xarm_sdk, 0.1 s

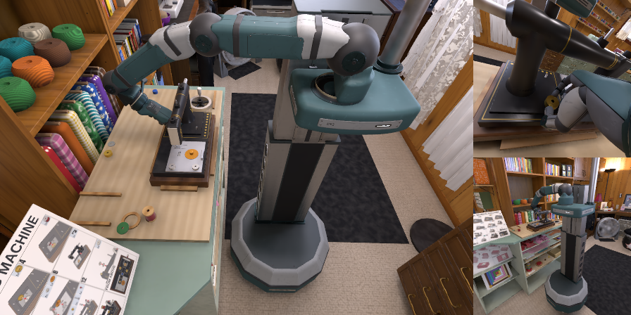R -46 -495 956, -22 19 -96, 48 88 6, 13, tips 16 27 107, 18 65 108, 6 45 62. Base. Camera 662 -268 1606, -66 1 -75, -1 100 2
arm.set_servo_cartesian([-46.5, -495.3, 956.1, 176.1, -16.1, 152.6])
arm.set_gripper_position(112)
arm.move_thumb(16.5, 27.3, 106.6)
arm.move_index(17.9, 65.0, 108.0)
arm.move_middle(6.4, 44.8, 62.4)
base.move(0.0, 0.0, 0.0)

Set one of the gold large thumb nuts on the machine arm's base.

arm.set_servo_cartesian([-46.7, -494.3, 955.4, 176.0, -16.2, 152.6])
arm.set_gripper_position(0)
arm.move_thumb(17.0, 31.3, 104.6)
arm.move_index(18.4, 62.0, 106.0)
arm.move_middle(6.4, 44.8, 63.2)
base.move(-0.1, 0.0, 0.0)
